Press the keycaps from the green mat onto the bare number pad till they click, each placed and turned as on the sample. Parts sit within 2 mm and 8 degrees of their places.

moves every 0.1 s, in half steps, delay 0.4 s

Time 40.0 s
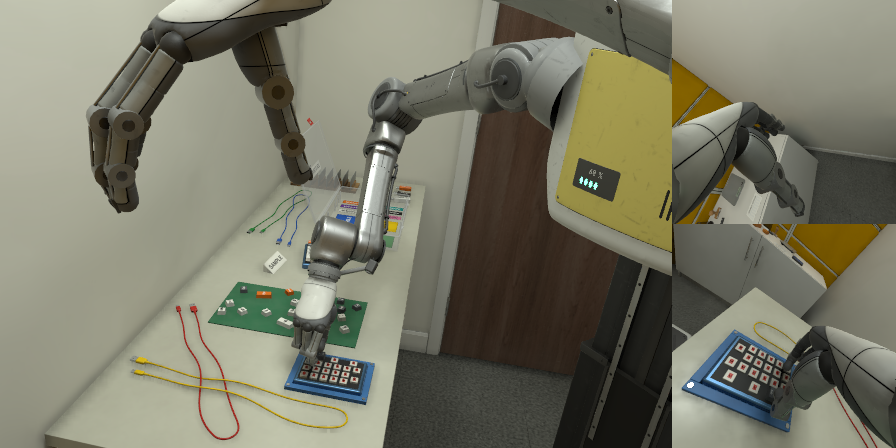C523 R502662472500600500470500405019t515525625i518573624m507547580r489544571e539557555 L481530341501600500587500548104t509510633i525388635m506387635r489387631e569507298

R494500616500568502500
R493502620502570502500
R493506622502570500500t500501500
R495512622502572500500
R495516621502570502500e592548479
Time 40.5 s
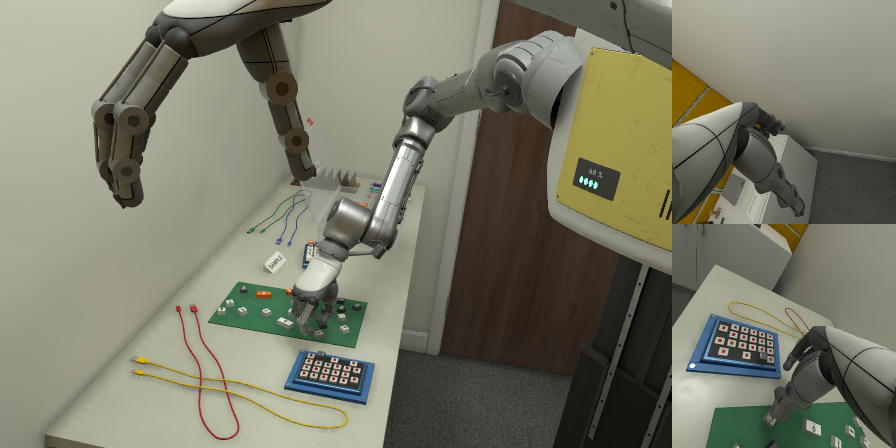C523 R501660490502600501438502421016t516528623i518573624m507547580r489544571e559556563 L482529342500600500588500548104t509510633i525388635m506387635r489387631e569507298

R496520615504566503500
R495522604504562503500
R497522576502548500500
R497520548502530500500
R497512520502514502500
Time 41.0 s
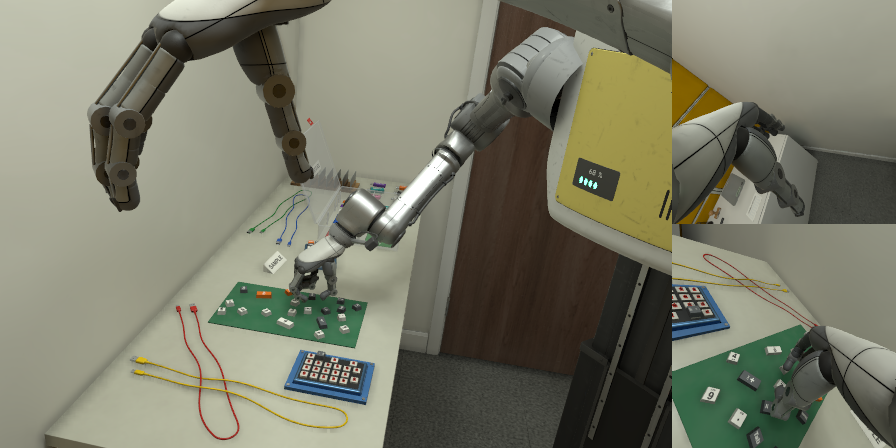C523 R499662525502600499402502478015t516529622i518573624m507547580r489544571e588564563 L481529342500600500587500548104t509510633i525388635m506387635r489387631e569507298

R501508506
hold
hold
hold
hold
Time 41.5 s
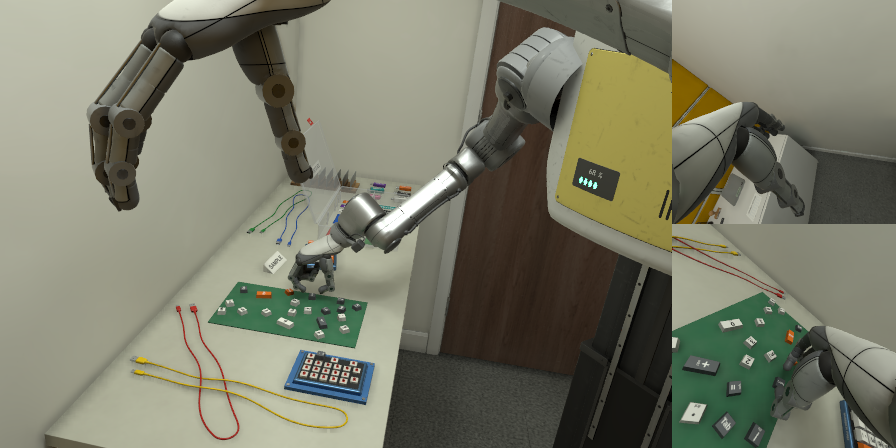C523 R498667540502600499400502509015t516529622i518573624m507547580r489544571e597573557 L481529342500600500588500548104t509510633i525388635m506387635r489387631e569507298

R502506498t501504500i500497500
R502512498t501505500i500495500
R502512498t501505500
R500506500t501505500i500495500
Rt501505500i501495500
Rt501505500i501495500
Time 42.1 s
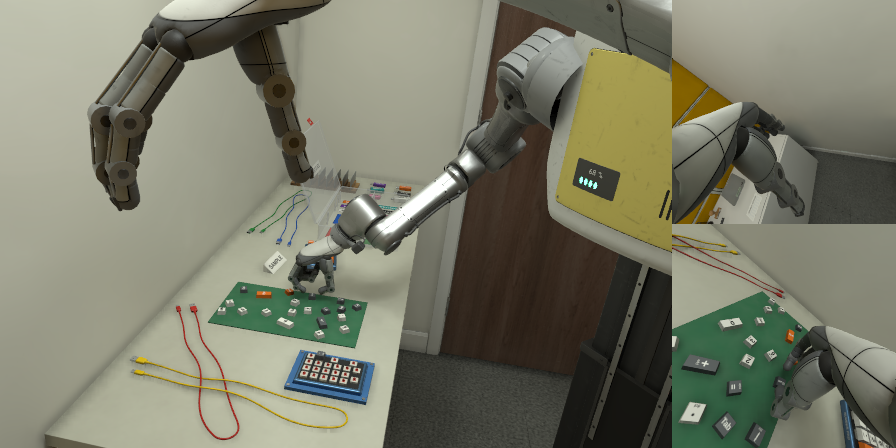C523 R498668539502600500400502509014t516529622i518573624m507547580r489544571e597575557 L481529342500600500587500548104t509510633i525388635m506387635r489387631e569507298

R504498499t501505500i501495500
Rt501505500i500495500
Rt500502499i500499499
Rt500504498i500496497m500500499r500500499
Rt501505498i501495497m500500496r500500497
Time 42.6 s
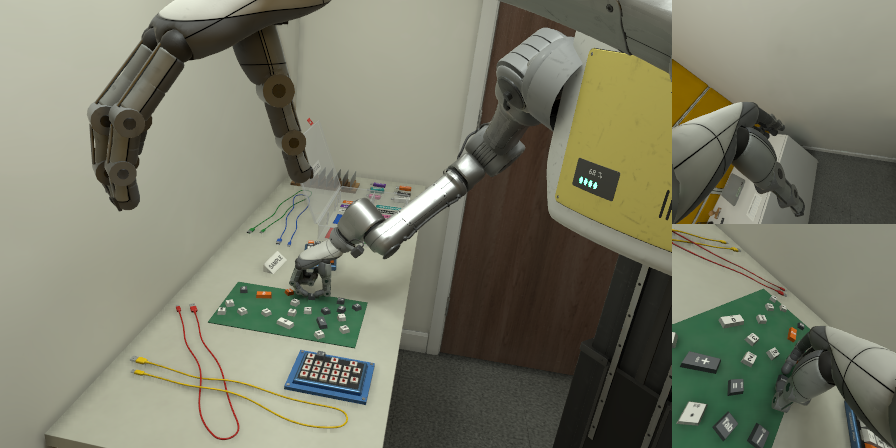C523 R497670539502600500400502509002t518538623i519565624m507547580r489544571e597576556 L481529342500600500587500548104t509510633i525388635m506387635r489387631e569507298

Ri501494498
Rt500506498i501494498m500500497r500500497
Rt501507497i501493497m500500497r500500497
R502498500t501508497m500500497r500500497
R502496500
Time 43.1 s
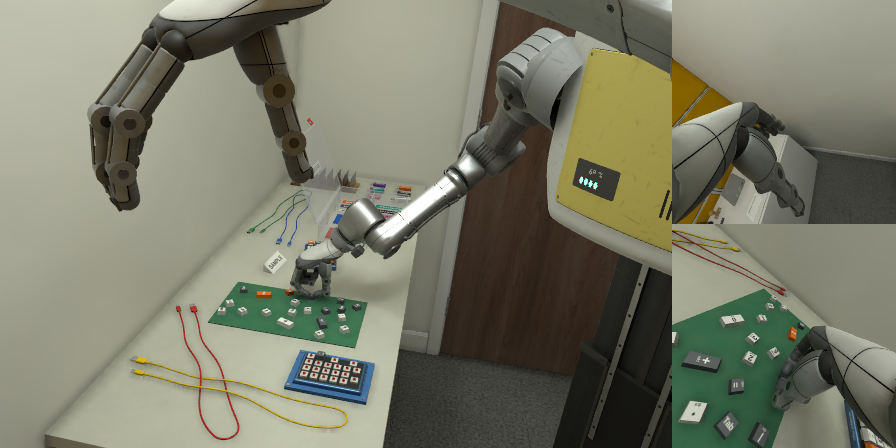C523 R498670539502600500400502509001t518539623i519564623m507547578r489544570e597576556 L481529342500600500587500548104t509510633i525388635m506387635r489387631e569507298

R502486500t501508497m500500497r500501497
R502476498500498500500
R501466490500490500500t501508497m500500497r500501497
R503460480500478500500t501508497m500500497r500501497
R505462464500462500500
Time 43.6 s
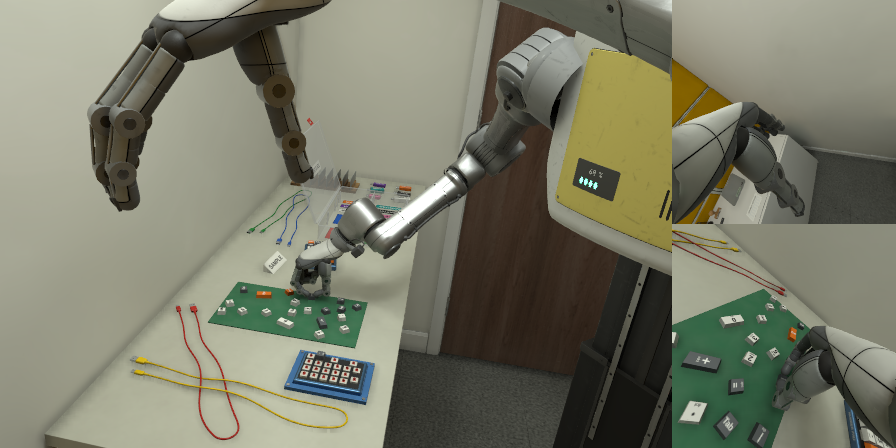C523 R498670539502600500400502509001t518539623i519564624m507547573r489544565e597576556 L481529342500600500587500548104t509510633i525388635m506387635r489387631e569507298

R505468450500446500500t501508497m500501498r500501498
R504480440500434500500
R503492436498428500500
R503496434498428500500
R505498436498428500500
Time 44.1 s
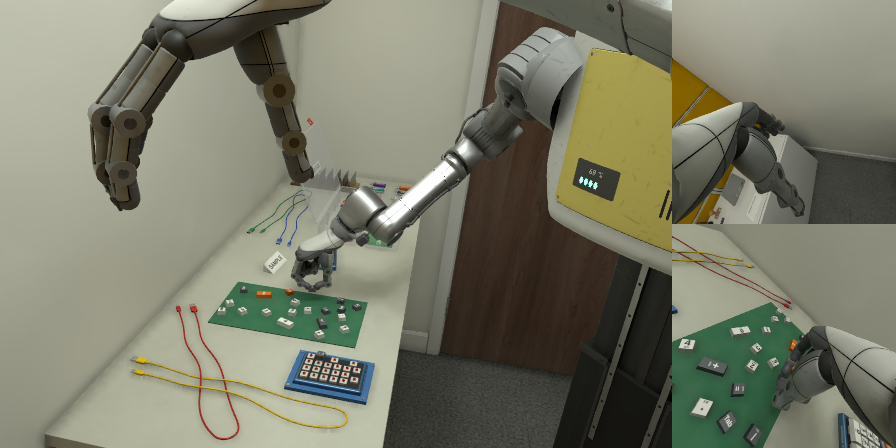C523 R498663537502600500400502498001t518539623i519564624m507547569r489545561e594567562 L481529342500600500588500548104t509510633i525388635m506387635r489387631e569507298

R507498434498428498500
R507496436498428498500
R505496436498428500500
R505496438498428500500
R505496438500428498500
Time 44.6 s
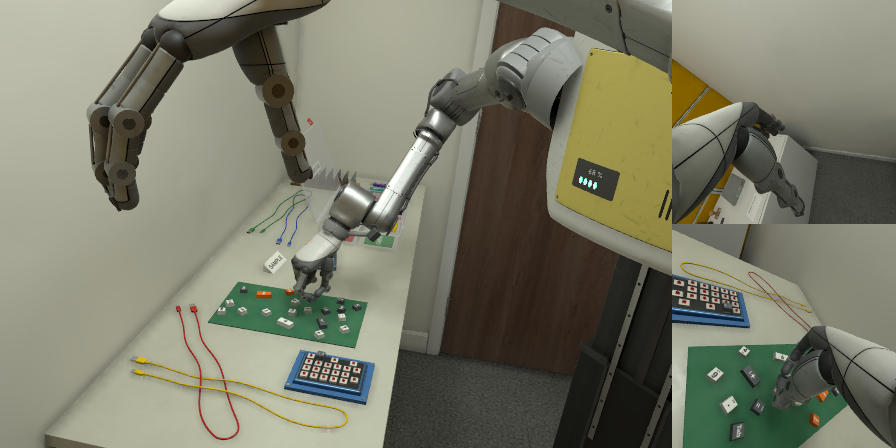C523 R498660519501600502423502436001t518539623i519564624m507548568r489546560e571550568 L481529342500600500587500548104t509510633i525388635m506387635r489387631e569507298

R505494438500428498500e382478445
R505494438500428498500e403494446
R507496438498428498500e411504443
R505498436498428498500e414510437
R503496434500428498500e418514434
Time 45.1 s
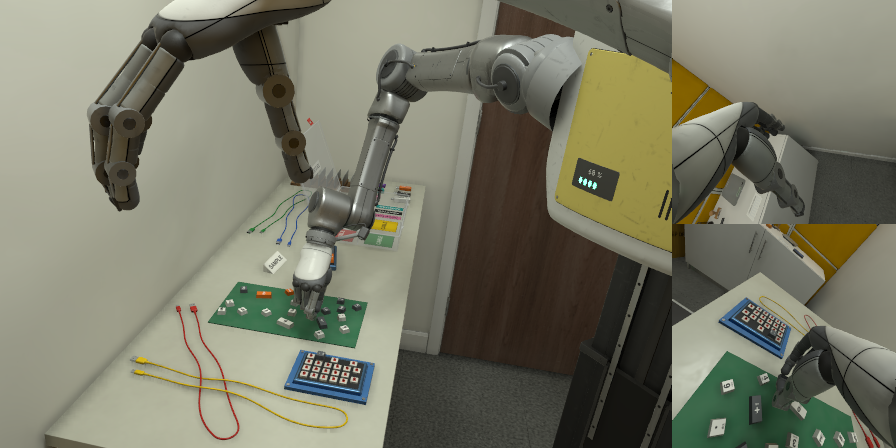C523 R500660502500600502477502403001t518539623i519564624m507548568r489546560e539539560 L481529342500600500587500548104t509510633i525388635m506387635r489387631e569507298

R505498434502426498500e427520433
R505498436502426498500e427522427
R503498436500428498500e432524424
R501498434500428498500
R503502436502430498500t500508497r500501500
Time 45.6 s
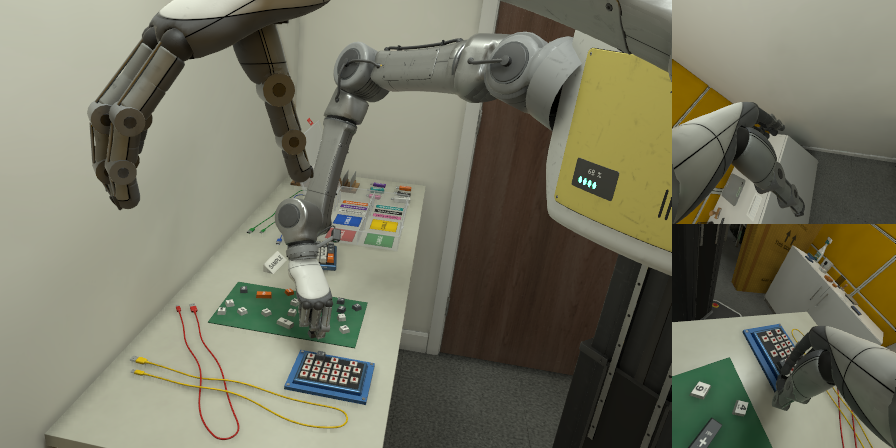C523 R501660486498600501540502408001t518539623i519564624m507548568r489546560e517539546 L481529342500600500587500548104t509510633i525388635m506387635r489387631e569507298

R504504442502436500500t500508497i501493498
R502506456502452500500t500508497
R502508470502470500500t500508497
R502506484500486500500t500508497i501493497
R503504494500494500500t500508497
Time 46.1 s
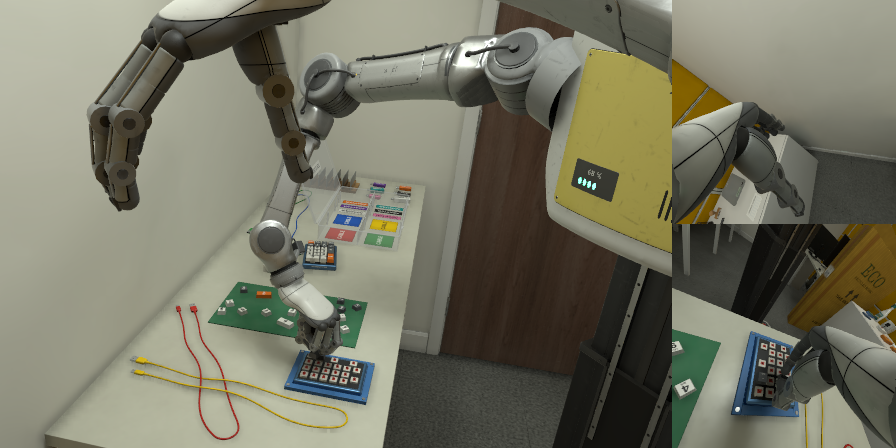C523 R501660471498600500584501446001t518539623i519564624m507548568r489546560e501544528 L481529342500600500587500548104t509510633i525388635m506387635r489387631e569507298

Rt500508497
Rt500508497
Rt500508497
Rt500508497
R502498498500500498500t500508497
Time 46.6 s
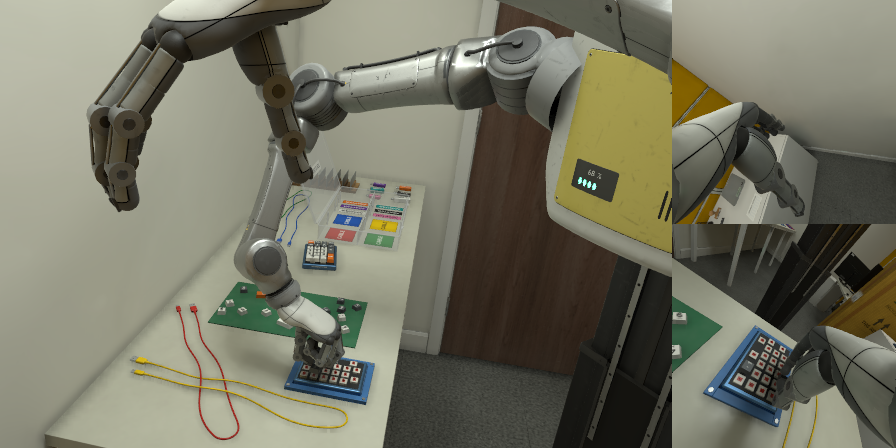C523 R502662463498600500597502474001t518539623i518564624m507548568r489547560e496548518 L481529342500600500587500548104t509510633i525388635m506387635r489387631e569507298

R500500500505498493500t500508497
R498504502510498487500t500508497
R498506500508498489500t500508497
R500508498t500508497
R504508499t500508497
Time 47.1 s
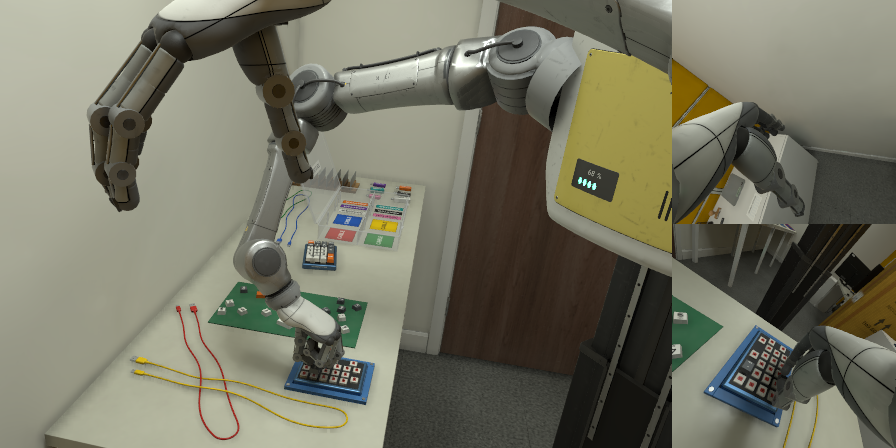C523 R502662463499600501597501474001t518539623i518564624m507548568r489547560e496548518 L481529342500600500587500548104t509510633i525388635m506387635r489387631e569507298

R504506501t500508497
Rt500508497
Rt500508497
Rt500508497
Rt500507497
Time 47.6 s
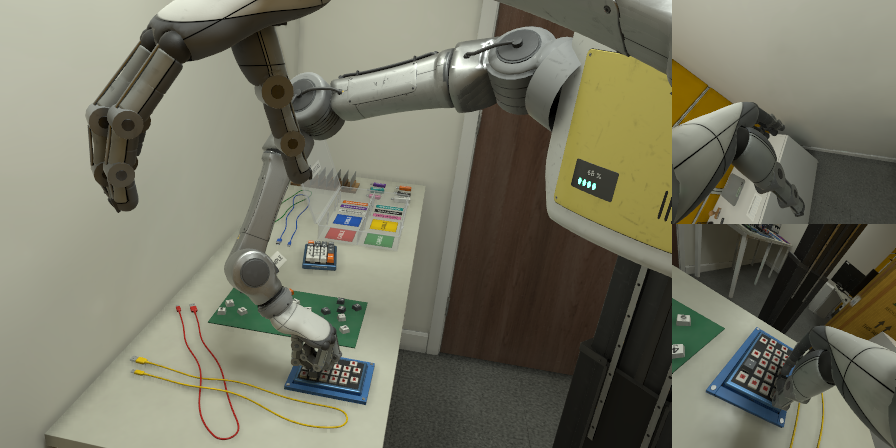C523 R501664463506600505597496476001t518539623i518564624m507548568r489547560e495551514 L481529342500600500587500548104t509510633i525388635m506387635r489387631e569507298

Rt499507497
R504500503t499507497
R503498506t499508497
Rt499508497
R502500502t500506498i501494497
R500500500t500503500i501494498
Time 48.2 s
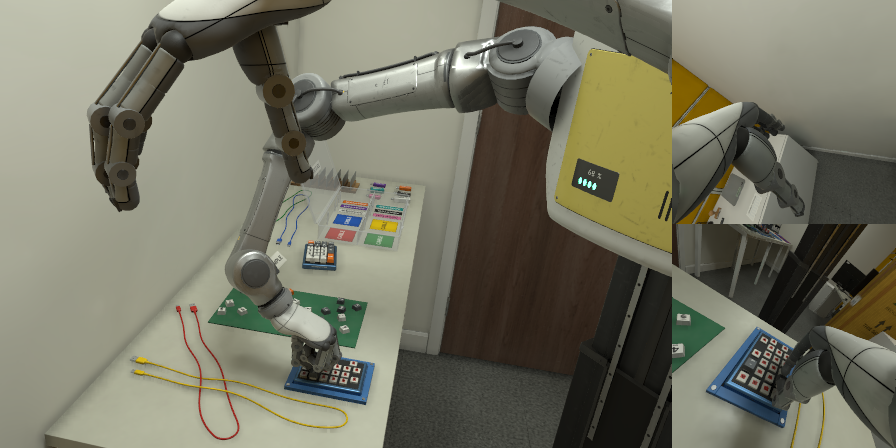C523 R501665464506600505597496476001t518539622i519564624m507548568r489547560e495552514 L481529342500600500587500548104t509510633i525388635m506387635r489387631e569507298

Rt500502500i501494498
Rt500502500
Ri501494497
R502498500500500500500
Rt500502499i501493497
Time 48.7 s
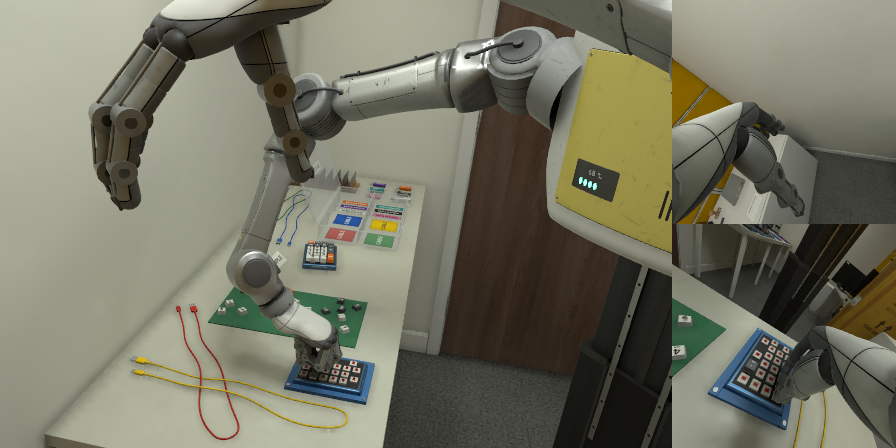C523 R502665464506600505597496476000t519547620i519561623m507548568r489547560e495552514 L481529342500600500588500548104t509510633i525388635m506387635r489387631e569507298

Rt500502500
hold
hold
R502496500495500509500t500503499
R502496500490500517500t500500499i501496498m500500501r500499502
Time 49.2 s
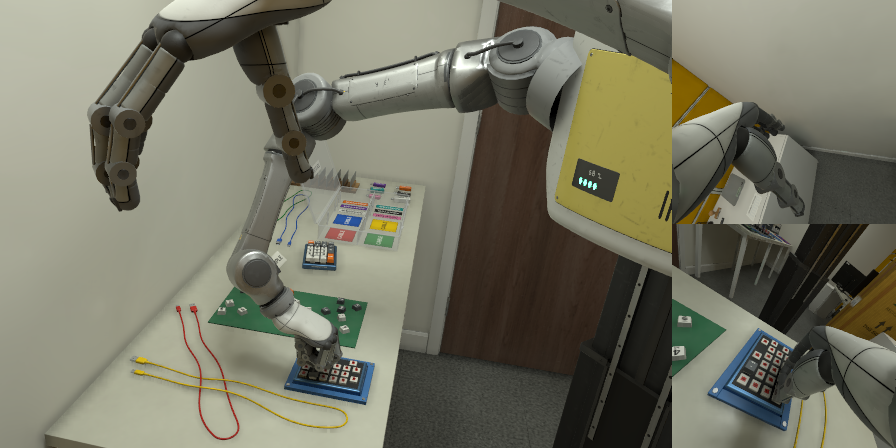C523 R502665464506600505597495476000t519547620i519560623m507548568r489547560e495552514 L481529342500600500587500548104t509510633i525388635m506387635r489387631e569507298

R502496500492500513500t499493501i500502500m500497504r500497506
R502494500t498486501i499508500m500499507r500498507
R502490498t498486502i499510501m500500510r500499506
R502488498m500501508r500499506
R504490499i499503500
Rt500499500m500500502
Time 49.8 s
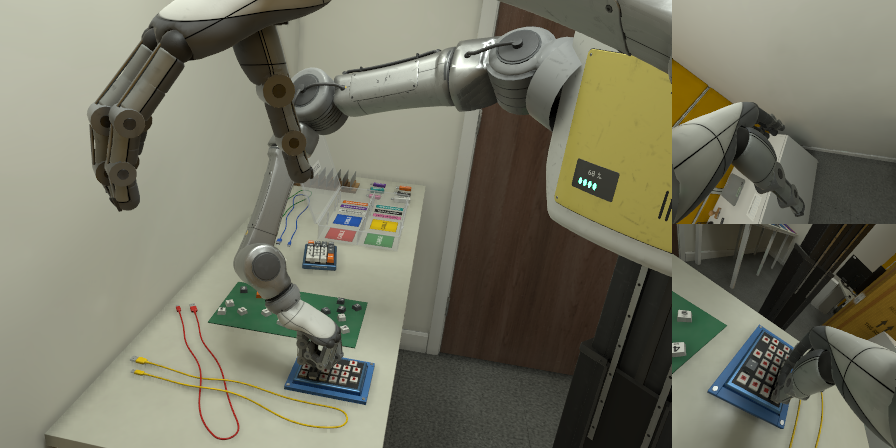C523 R502664464499600501597501476000t519545621i519560623m507547569r489546562e496549518 L481529342500600500587500548104t509510633i525388635m506387635r489387631e569507298

hold
R502498500
R504498499500500498500
R516498490496500483500
R527500482492500471500
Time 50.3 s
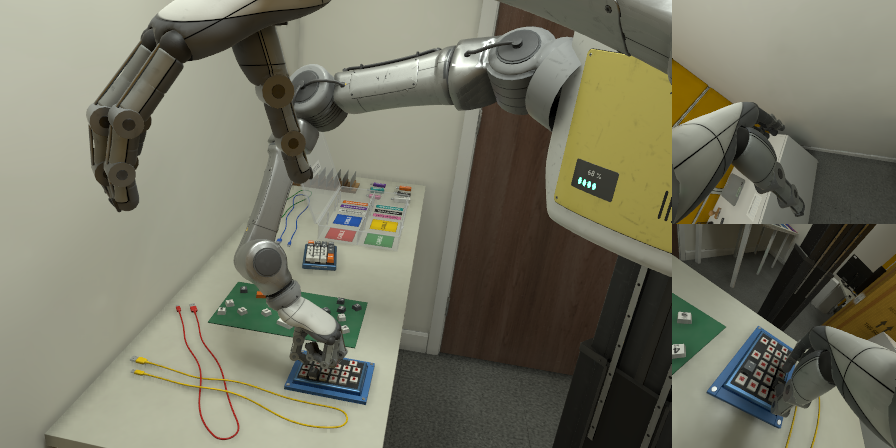C523 R502663464498600500597502476010t517532623i518570624m507547579r489543571e496548518 L481529342500600500587500548104t509510633i525388635m506387635r489387631e569507298

R522504487493500477500
R509508495
R504514499
R504520499
R504522499
